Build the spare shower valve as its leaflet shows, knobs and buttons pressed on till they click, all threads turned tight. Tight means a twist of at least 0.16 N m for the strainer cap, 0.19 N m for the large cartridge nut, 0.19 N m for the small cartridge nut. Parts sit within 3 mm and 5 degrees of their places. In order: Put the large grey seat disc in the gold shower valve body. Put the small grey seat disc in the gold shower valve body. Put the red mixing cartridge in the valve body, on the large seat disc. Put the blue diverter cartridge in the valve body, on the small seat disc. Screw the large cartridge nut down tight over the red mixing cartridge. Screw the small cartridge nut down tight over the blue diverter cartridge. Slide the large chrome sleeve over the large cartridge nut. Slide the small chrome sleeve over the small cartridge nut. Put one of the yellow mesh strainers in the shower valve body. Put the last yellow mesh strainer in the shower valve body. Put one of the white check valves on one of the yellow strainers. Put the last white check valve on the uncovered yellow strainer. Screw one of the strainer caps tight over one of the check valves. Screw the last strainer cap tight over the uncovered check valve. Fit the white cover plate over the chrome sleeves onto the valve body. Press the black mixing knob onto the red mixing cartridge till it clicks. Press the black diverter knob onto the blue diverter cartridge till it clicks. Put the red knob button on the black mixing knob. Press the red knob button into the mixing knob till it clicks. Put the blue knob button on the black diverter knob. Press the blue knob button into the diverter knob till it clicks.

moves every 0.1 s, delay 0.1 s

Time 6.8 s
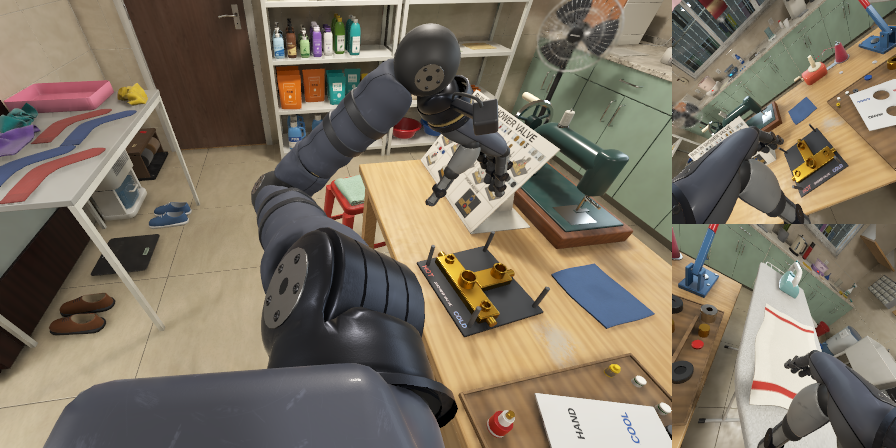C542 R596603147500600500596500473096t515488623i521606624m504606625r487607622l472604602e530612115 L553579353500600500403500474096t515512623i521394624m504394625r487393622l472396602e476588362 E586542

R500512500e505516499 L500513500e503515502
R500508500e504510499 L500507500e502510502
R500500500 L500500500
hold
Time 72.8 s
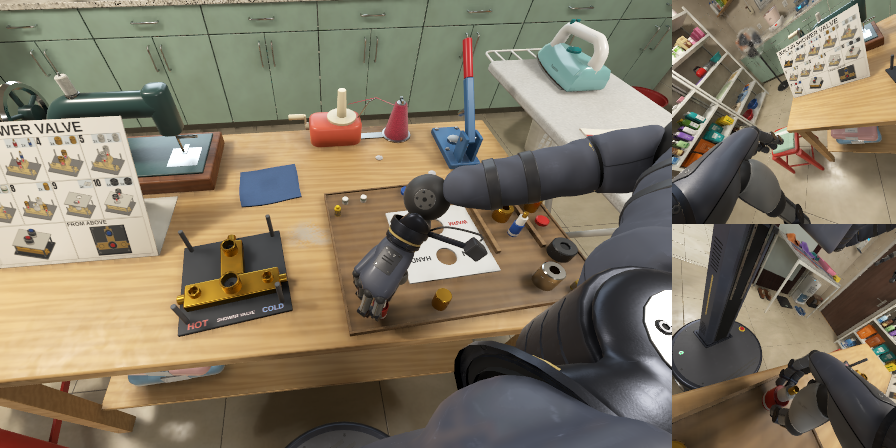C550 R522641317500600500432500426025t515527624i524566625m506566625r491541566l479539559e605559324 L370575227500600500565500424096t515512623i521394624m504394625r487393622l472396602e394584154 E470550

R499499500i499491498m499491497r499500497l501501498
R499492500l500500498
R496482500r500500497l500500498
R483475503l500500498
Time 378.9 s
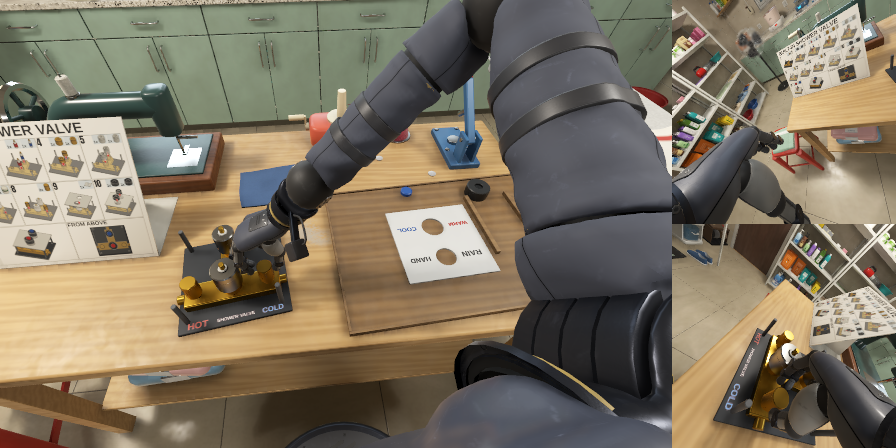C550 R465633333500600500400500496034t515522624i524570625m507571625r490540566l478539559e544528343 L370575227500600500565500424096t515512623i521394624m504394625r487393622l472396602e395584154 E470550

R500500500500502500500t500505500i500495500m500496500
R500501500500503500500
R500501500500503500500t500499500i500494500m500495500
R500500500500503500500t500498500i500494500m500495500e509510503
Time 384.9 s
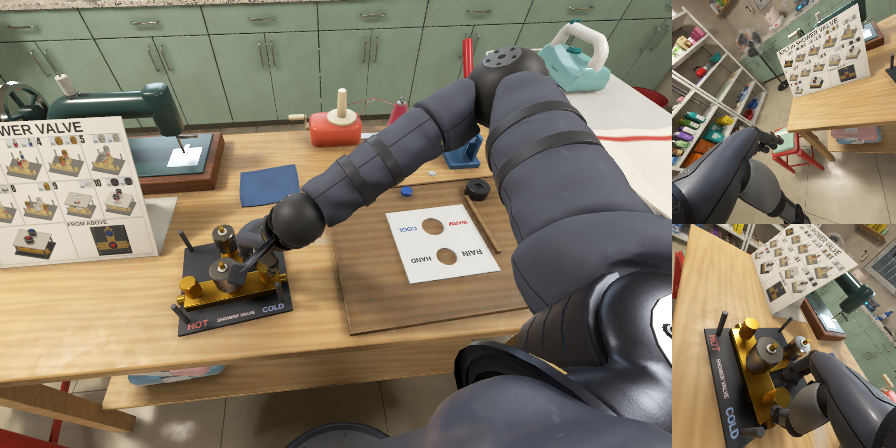C550 R465634333500600500426500567021t514526624i524562625m506564625r490540562l479540555e552554348 L370575227500600500565500424096t515512623i521394624m504394625r487393622l472396602e395584154 E470550

R500500501500548500500l500500498
R500500501501547499500t505533487r500501497l500501498e454508495
R500499501500547499500
R500499500500547499500e464512492
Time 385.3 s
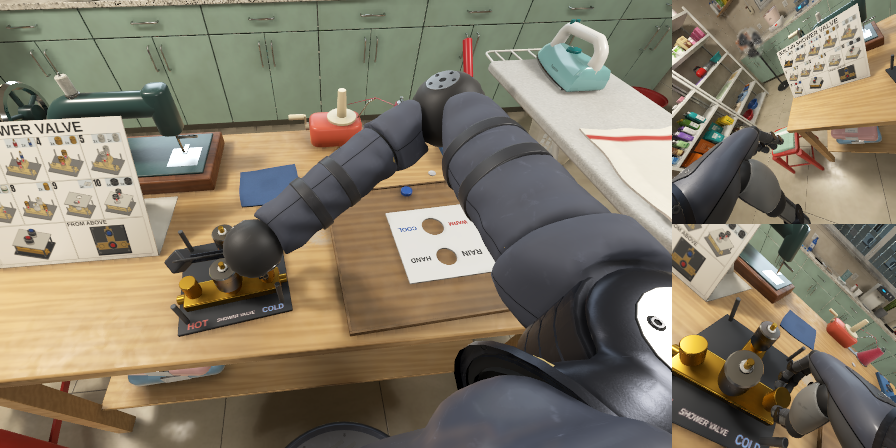C550 R465634334499600500479500598021t514527624i524561625m505564625r490540559l479540553e535560347 L370575227500600500565500424096t515512623i521394624m504394625r487393622l472396602e395584154 E470550

R500500500500547499500r499501498l500501499e465502491
R500500500500547499500e464485490
R500499499500544499500e472491491
R500499499500527500500
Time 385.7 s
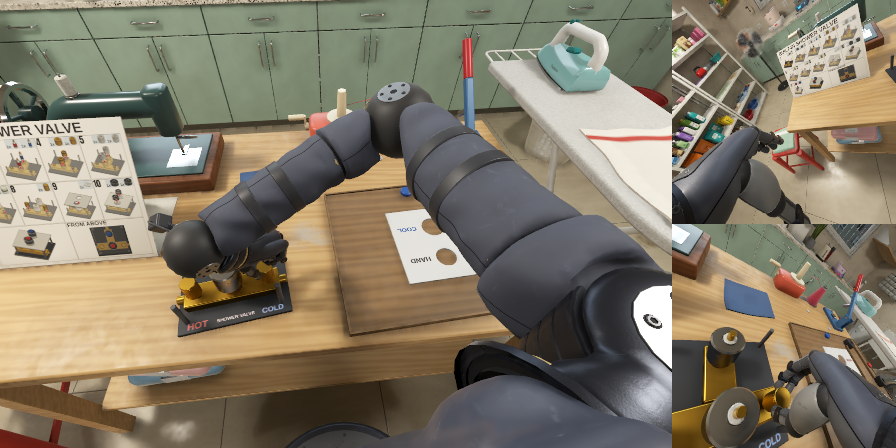C550 R465634334500600500555500583021t514527624i524561625m505564625r490542556l478542551e520561343 L370575227500600500565500424096t515512623i521394624m504394625r487393622l472396602e395584153 E470550

R500499499500510500500
hold
Rt505530489i496484494m500484493r500501499l500500499
R499499500499498500500t503520494i497490497m500490496
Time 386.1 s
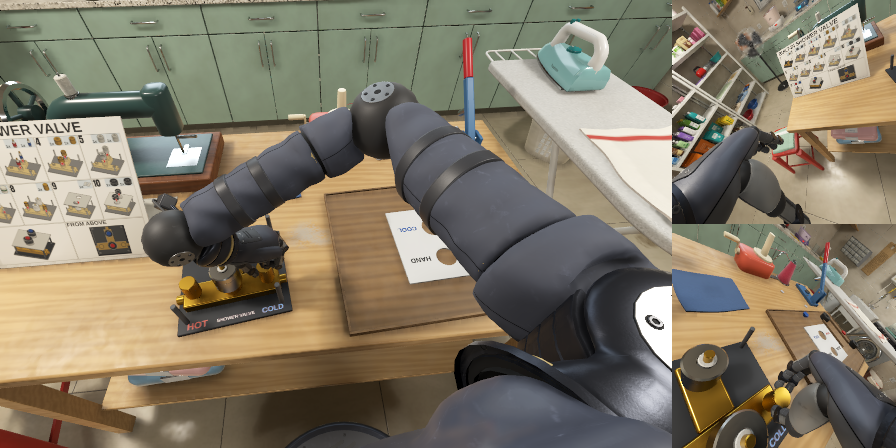C550 R465634334500600501574500567021t514527624i525561625m505564625r490542556l478542551e516561342 L370575227500600500565500424096t515512623i521394624m504394625r487393622l472396602e394584153 E470550

R499499500499494500500t501507499i499496499m500496499r500501500l501500500
R500498499500488500500t500499500i501500500m500501500r500499501l500500501
R500498499500480500500t500498500i501501500m500502500
R499499499500473500500t499497499i501502499m500503499e509487504
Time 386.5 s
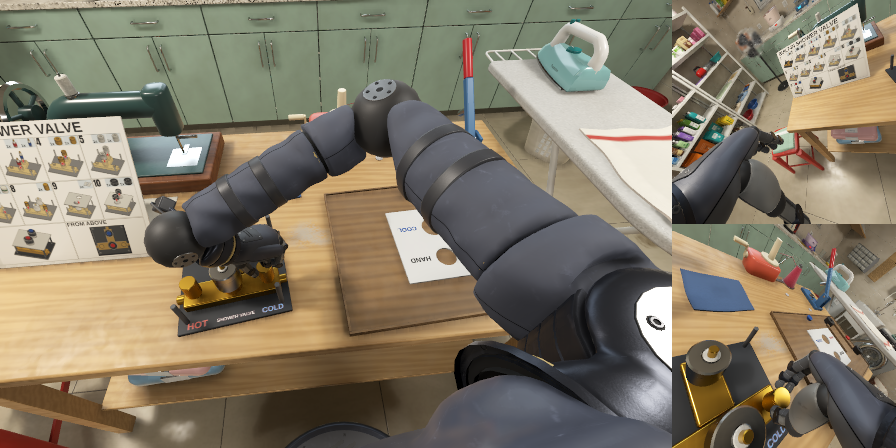C550 R465634334500600500568500573024t515525624i524563626m505565626r490542556l478542551e517560342 L370575227500600500565500424096t515512623i521394624m504394625r487393622l472396602e395584154 E470550

R499499500500464501500t499497499i500503499m500503499
R500500500500457500500t500498500i499506500m501504500r500499502l501498502e522481507
R501500500500454500500r500499506l501499503
R501500500500454500500l501498505
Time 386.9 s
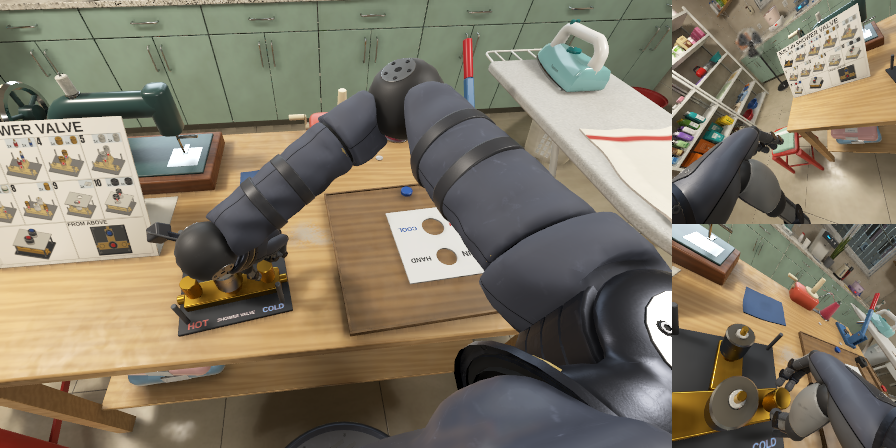C550 R465634334500600500522500597031t514522623i524567625m505569625r490541557l478541552e524554345 L370575227500600500565500424096t515512623i521394624m504394625r487393622l472396602e395584154 E470550

R500500500499453500500t501501500l500500503e538485506
R500500499499453500500r500500502l500500503e539484504
R500499499500453501500r500500502l500500502
R501500500500453501500r500500502
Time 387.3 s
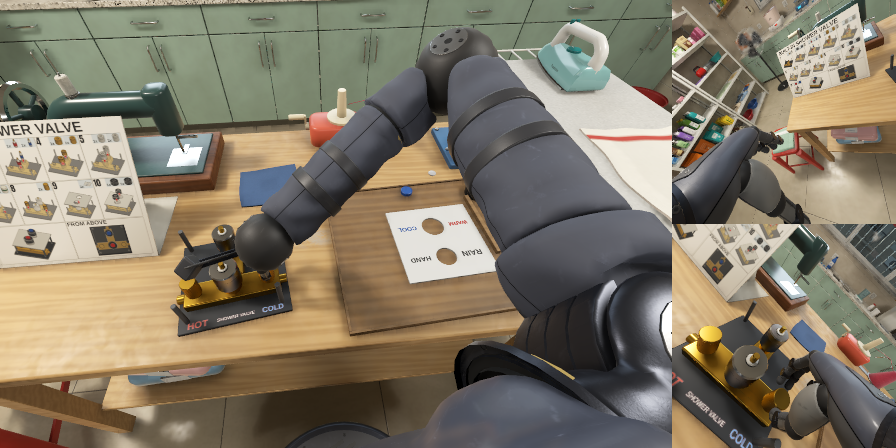C550 R465633333501600500453501588033t515523624i524570625m506571625r490540563l478540557e539547347 L370575227500600500565499424096t515512623i521394624m504394625r487393622l472396602e395584154 E470550

R501500500499454500500t500500501r500500502l500500501e537494499
R501500501499454500500r500500502
R500500500499455501500l501500501e503469494
R500500500499458501500
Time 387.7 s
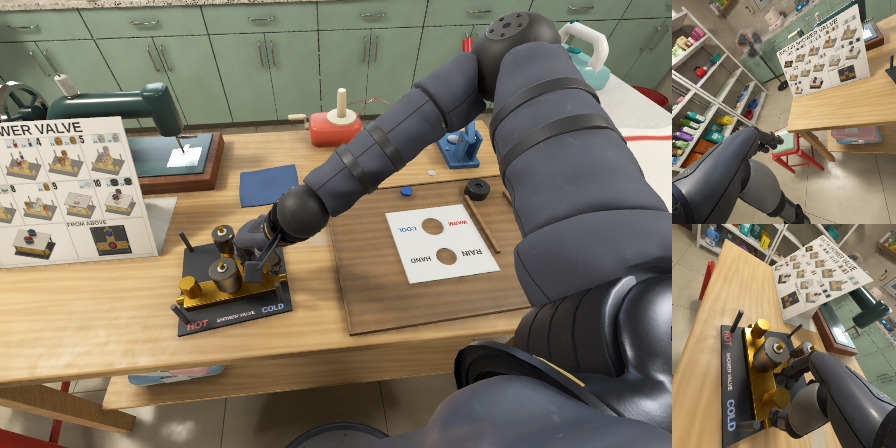C550 R465634333501600500407501537033t515523625i524570625m506571625r490540565l478540558e553543347 L370575227500600500565500424096t515512623i521394624m504394625r487393622l472396602e394584154 E470550

R499498502500472501500e471459488
Rl500499501
hold
R501500502499500500500
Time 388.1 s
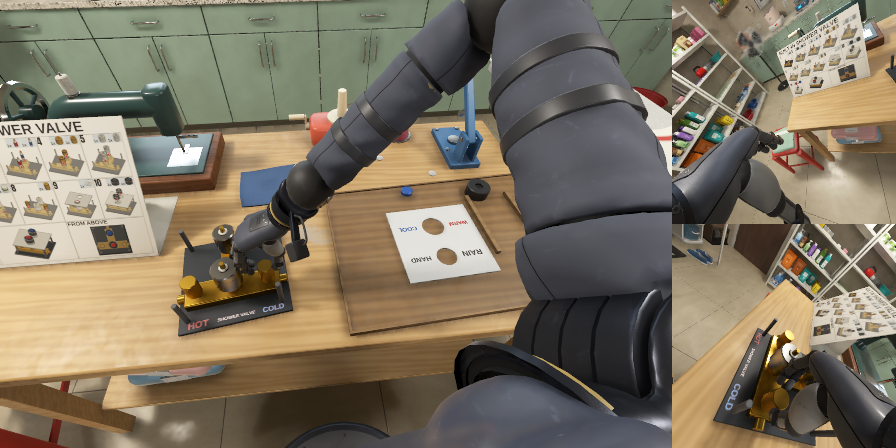C550 R466633333500600501400500496033t515522625i524570625m506571625r490540566l479540559e545528343 L370575227500600500565499424096t515512623i521394624m504394625r487393622l472396602e395584154 E470550

R500500501
hold
Rt500503500i500498500m500499500
R500501500500502500500t500507499i500495500m500495500
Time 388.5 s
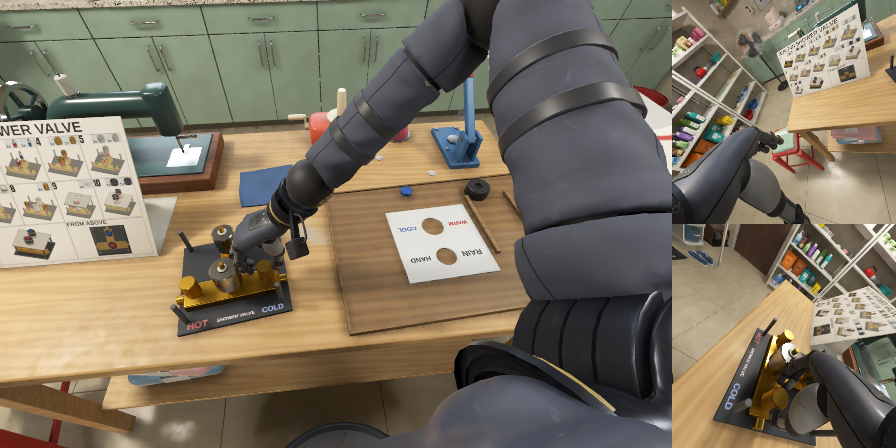C550 R465633333500600500400500495033t515522625i524570625m506571625r490540566l478539560e544527343 L370575227500600500565500424096t515512623i521394624m504394625r487393622l472396602e395584154 E470550

R501501500500504500500t500502499i500495500
R500501500500504500500i500495500m500495500e513514505
R499500500500503500500i500495500m500495500e510512504
R499500500500503500500t501500500i500495500m500495500e511513504
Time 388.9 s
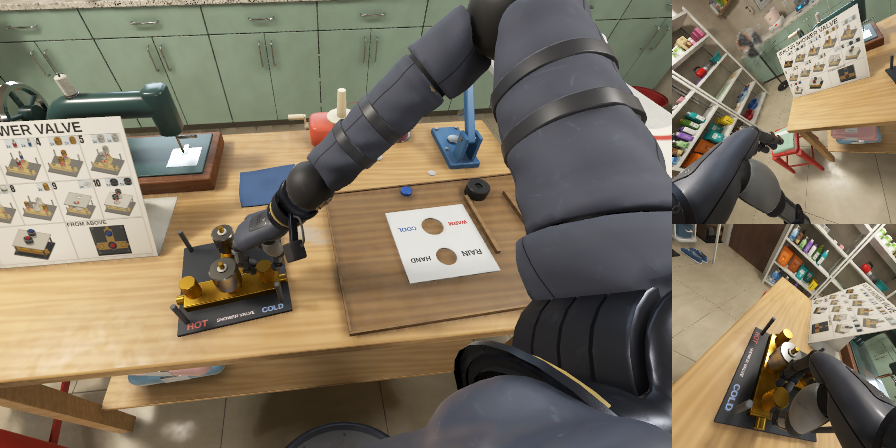C550 R465633333500600500400500499027t515524624i524566625m506567625r490540566l478539560e547531344 L370575227500600500565500424096t515512623i521394624m504394625r487393622l472396602e394584154 E470550

R500500500500505500500i500500499m500498500
R501501499500513500500t501511498i499496498m500497498r500500499l500500499
R501501500500522500500t502525493i498489496m500491495r500500497l501500497
R501500501500532500500t504536486i497483494m499484492
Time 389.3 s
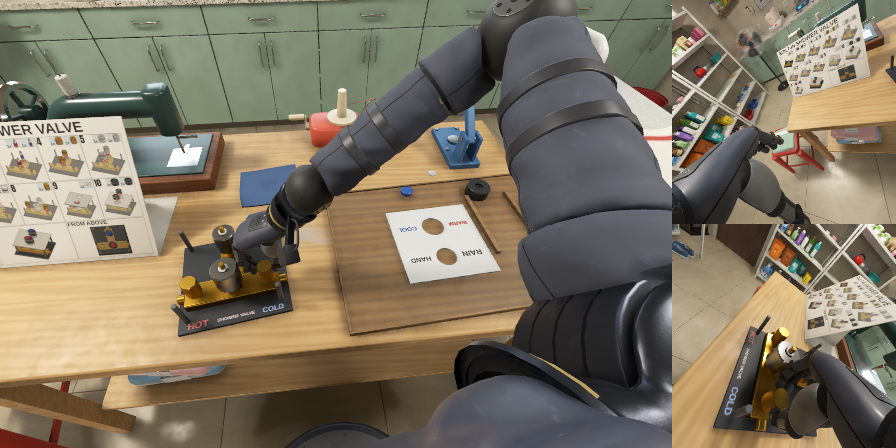C550 R465634333500600500401500510025t515524624i524563625m506563625r490540566l478539560e553539346 L370575227500600500565500424096t515512623i521394624m504394625r487393622l472396602e395584154 E470550

R500500501501541500500r500500497l501501497e497532504
R499500501501546500500t505534487i497482494m499482492r500500497l501501497
R499499501500548500500e470518503
R500500501500548500500t504534486r500500497l500500498
